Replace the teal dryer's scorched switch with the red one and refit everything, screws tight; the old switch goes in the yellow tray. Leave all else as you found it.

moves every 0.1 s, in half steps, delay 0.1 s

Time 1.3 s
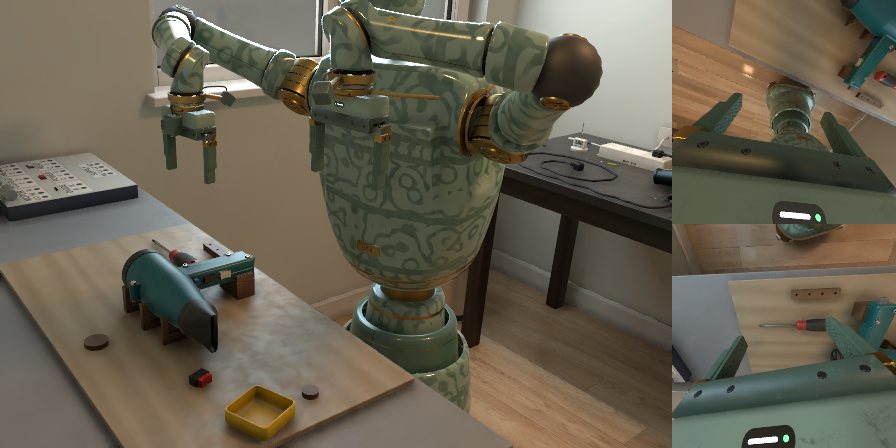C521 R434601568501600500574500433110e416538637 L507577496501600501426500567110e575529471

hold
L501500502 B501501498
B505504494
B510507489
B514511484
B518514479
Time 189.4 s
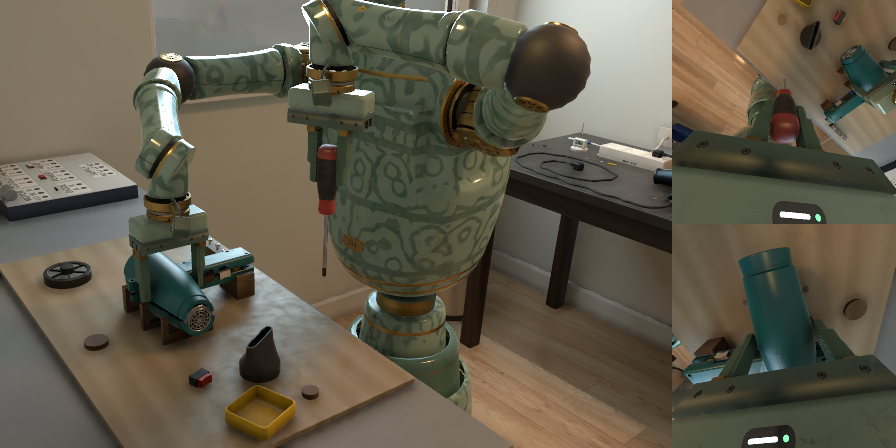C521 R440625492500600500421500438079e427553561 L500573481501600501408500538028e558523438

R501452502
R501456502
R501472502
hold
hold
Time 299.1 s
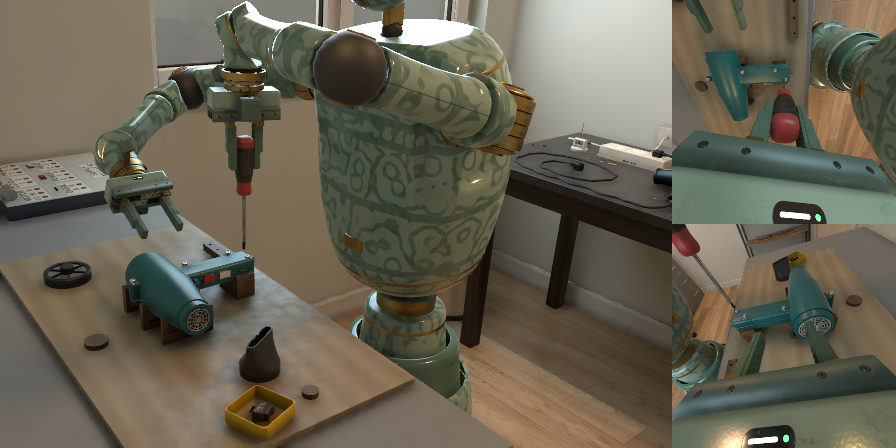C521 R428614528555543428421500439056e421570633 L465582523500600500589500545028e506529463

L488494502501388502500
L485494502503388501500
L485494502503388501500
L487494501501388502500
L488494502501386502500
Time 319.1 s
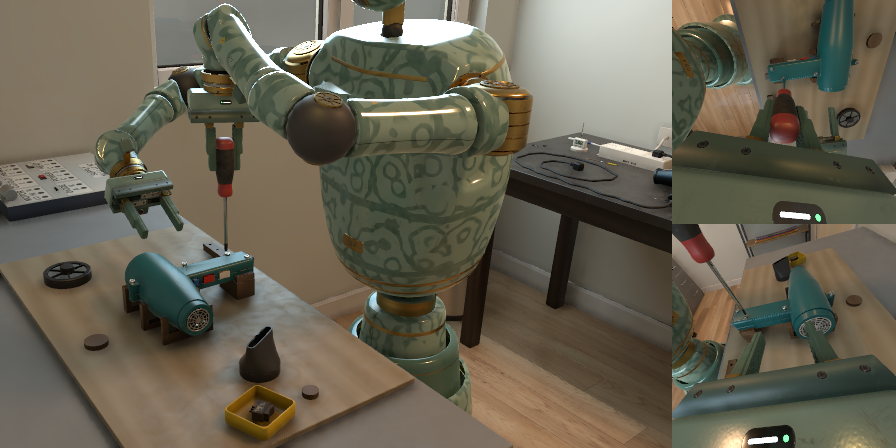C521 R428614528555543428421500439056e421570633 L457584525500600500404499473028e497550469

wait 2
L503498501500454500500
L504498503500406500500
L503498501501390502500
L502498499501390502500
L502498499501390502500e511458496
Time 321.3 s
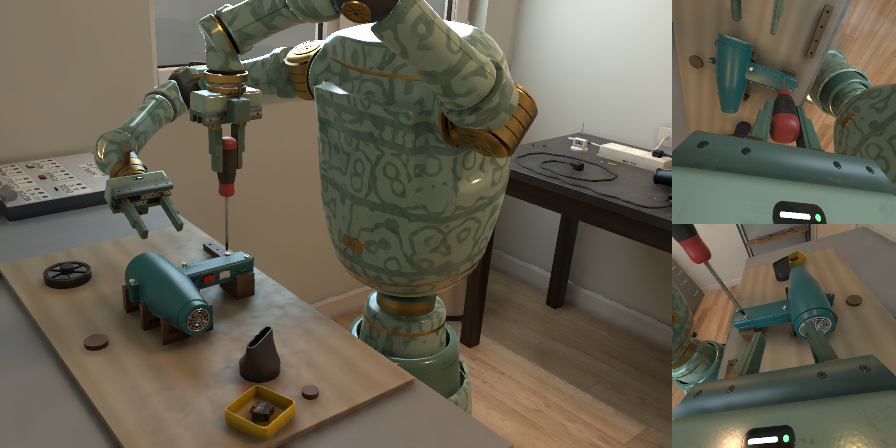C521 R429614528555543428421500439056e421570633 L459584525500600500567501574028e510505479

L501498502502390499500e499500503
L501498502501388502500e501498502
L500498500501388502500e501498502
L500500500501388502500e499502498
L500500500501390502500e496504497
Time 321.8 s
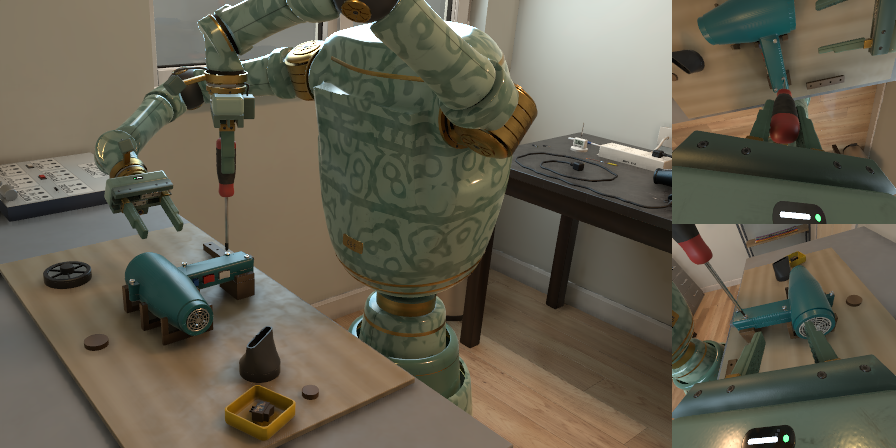C521 R429614528555543428421500439056e421570633 L458584525500600500470500595028e510505480

L500500500501390502500e497502499
L500498500503388501500e499496507
L501498502503388501500
L500498500501388502500
L500500500500396500500
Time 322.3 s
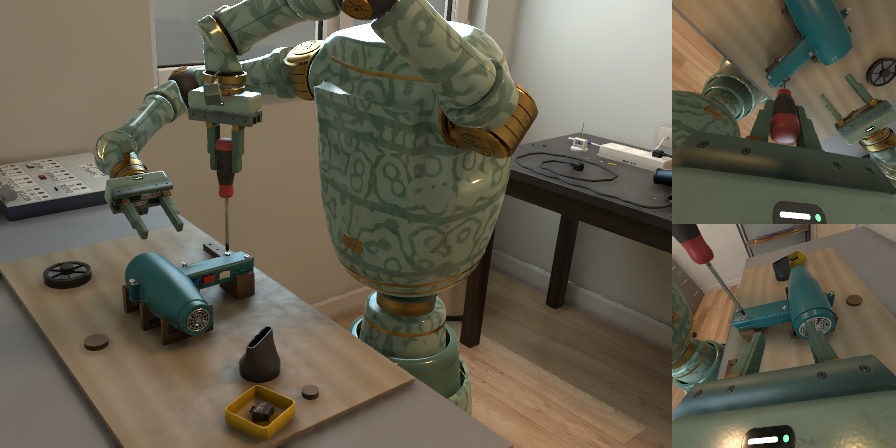C521 R428614528555543428421500439056e421570633 L458584525500600500402500521028e511503482

L501506502500426500500
L500510500500462500500
L502508499500486500500
hold
hold
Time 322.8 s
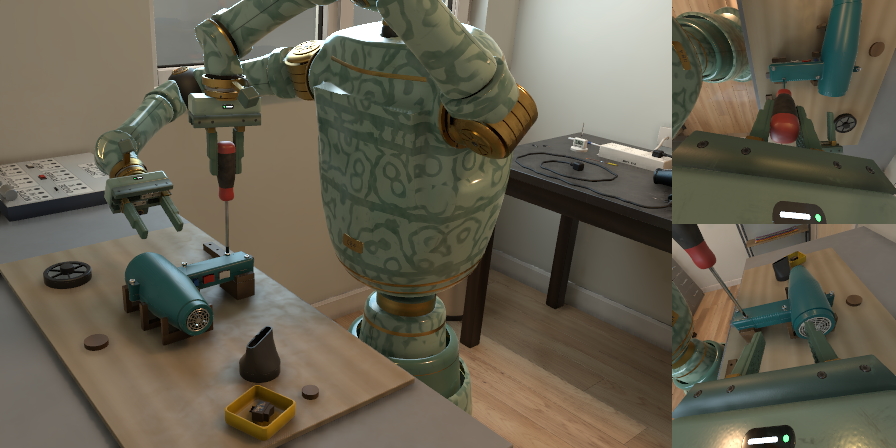C521 R428614528555543428421500439056e421570633 L458586525500600500407500464028e512498489

hold
L503504501500550500500
L503506501499600498500
L503506501499620498500
L502506499501622497500
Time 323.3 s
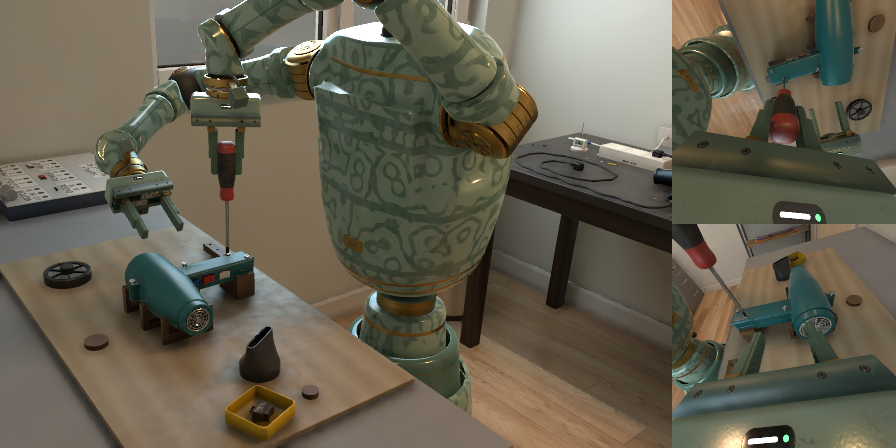C521 R429614529555543428421500439056e421570633 L458586525500600499400500498028e511501485

L502506499501622497500
L502506499501622497500
L502506499502622499500
L501506497502622499500
L499506498502622499500
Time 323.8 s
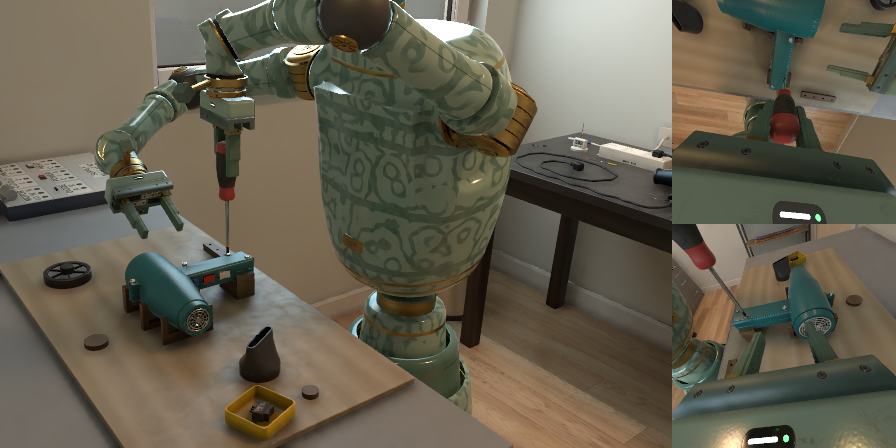C521 R429614528555543428421500439056e421570633 L459586525500600499455501589028e506515473

L500508500502622499500
L500508500500622500500
L500508500502622499500
L499508498502622499500
L500508500502622499500
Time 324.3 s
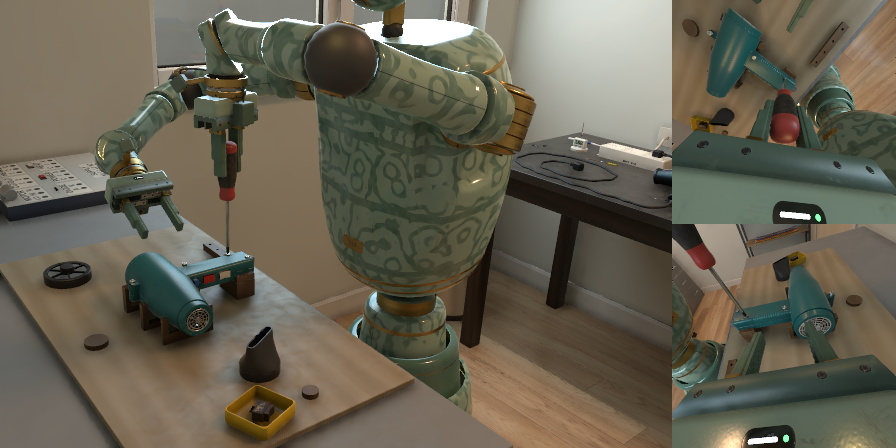C521 R429614528555543428421500439056e421570633 L459586525500600498560501580028e502529468

L500508500502622499500e486570492
L498508501503622498500e486572496
L498508501503622498500e488568500
L500508500503622498500e489566504
L500508500503622498500
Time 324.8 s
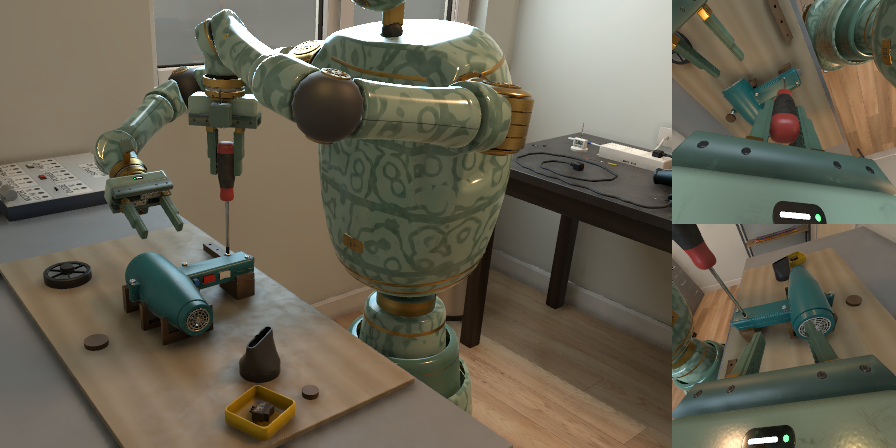C521 R428614528555543428421500439056e421570633 L458585525500600498598500480028e499543467

L500508500503622498500e495542503
L501508502502622499500e498520501
L501508502501622497500e500510500
L499508503501622497500e500508500
L501508502501620497500e500508500
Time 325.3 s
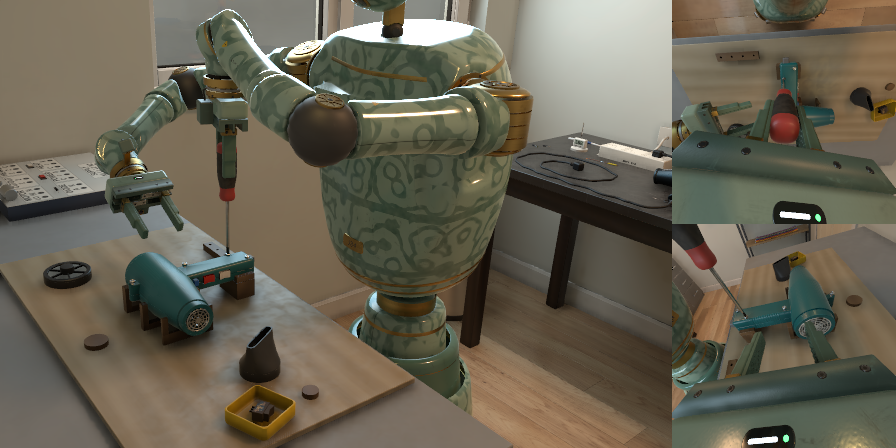C521 R429614528555543428421499439056e421570633 L458585525499600499525499403028e498550468

L501508502501622497500e500512500
L500508500501622497500e500512500
L500508500501622497500e498508501
L500508500501616497500e498508501
L500508500501584497500e498514501
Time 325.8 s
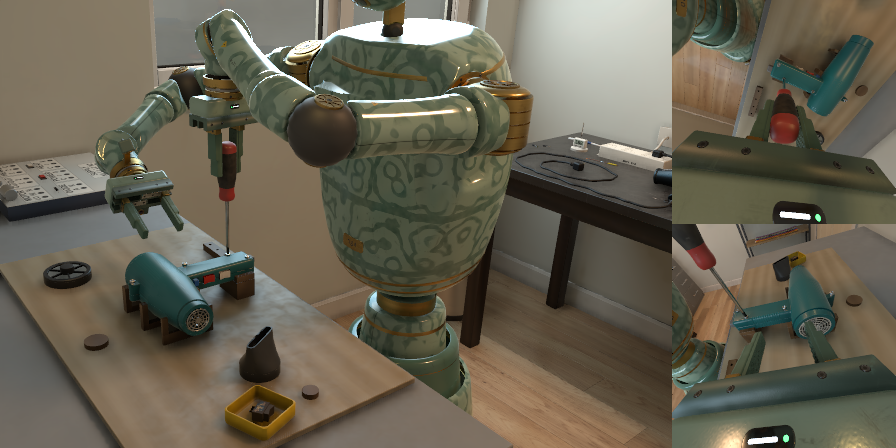C521 R429614528555543428421500439056e421570633 L458585525500600499424499435028e498551468

L500506500500546500500
L500496500500522500500
L500486500
L502486499
hold
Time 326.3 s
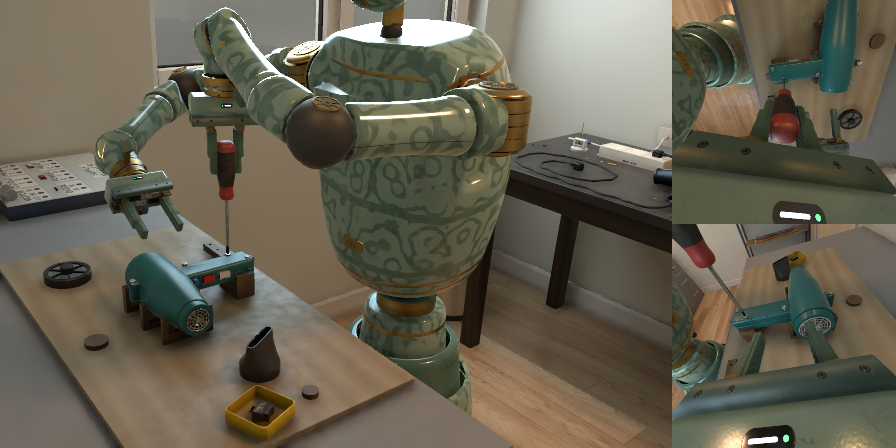C521 R428614528555543428421500439056e421570633 L458584525500600500404500472028e497551469

hold
L500498500
hold
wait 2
L500500500500454500500
L501500497501406502500
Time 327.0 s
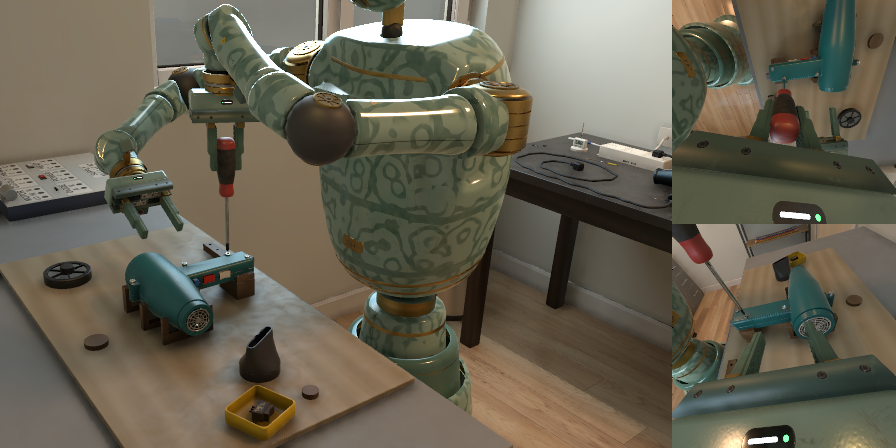C521 R428614528555543428421500439056e421570633 L458584525500600500405500468028e497550469

L501498497501390502500
L502498499501390502500
L502498499501388502500e511458496
L502498499501388502500
L502500499501390502500
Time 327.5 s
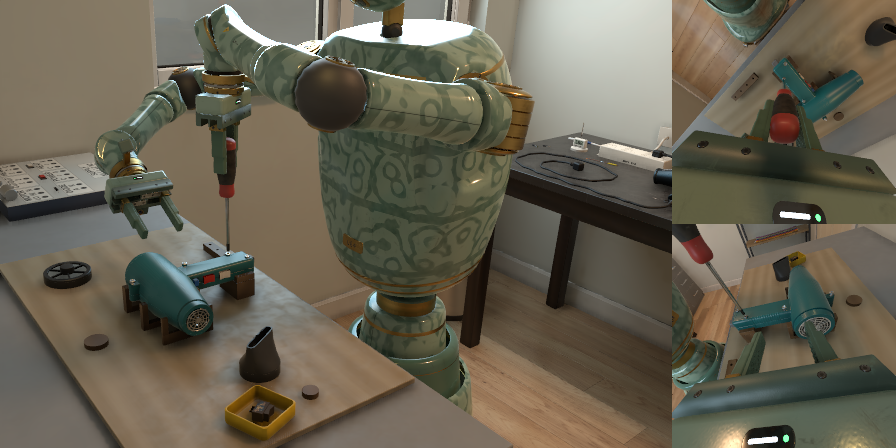C521 R428614528555543428421500439056e421570633 L458584525500600500479500402028e500538467

L502498499501390502500
L503498501501388502500
L503498501500388500500
L503498501500390500500
L503498501501390502500
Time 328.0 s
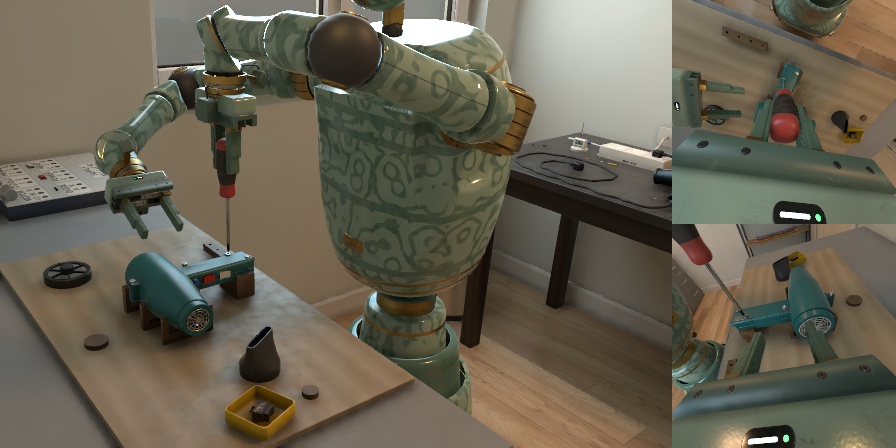C521 R429614528555543428421500439056e421570633 L458584525500600500574500433028e504525469

L504498500501388502500
L504498500501390502500e517446527
L503498501501390502500
L501498502502390499500
L501498502502390499500
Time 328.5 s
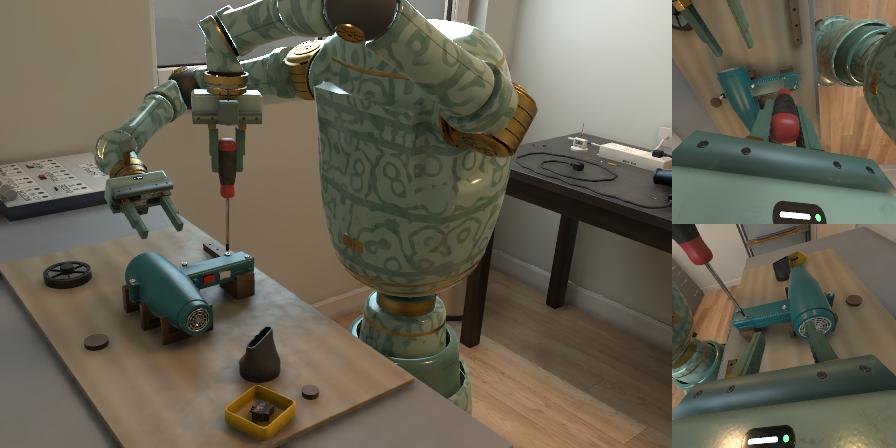C521 R429614528555543428421500439056e421570633 L459584525500600500595500531028e508511475

L501498502501390502500e508478518
L501498502501388502500e503494505
L501500502501388502500e501498502
L500500500500388500500e499498503
L501498502500390500500e497500504
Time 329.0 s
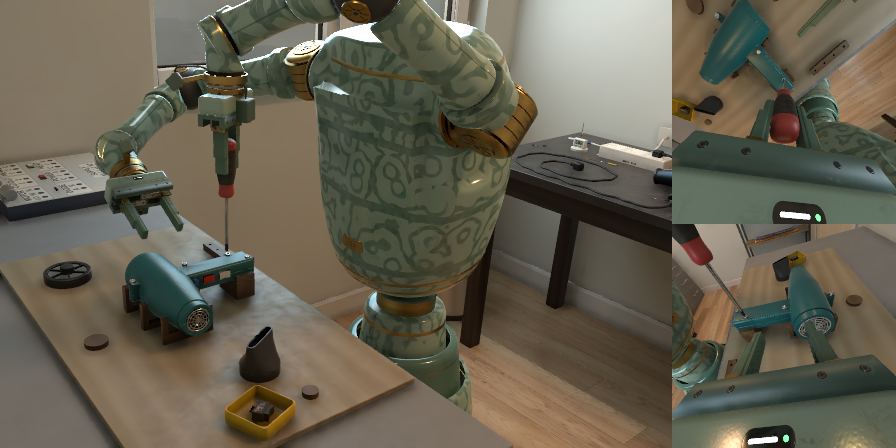C521 R428614528555543428421500439056e421570633 L458584525500600500521500598028e510505479

L501500502501390502500e497504499
L500500500501390502500e501502497
L500498500503388501500e500500500
L500498500501388502500e501498502
L501498502501388502500
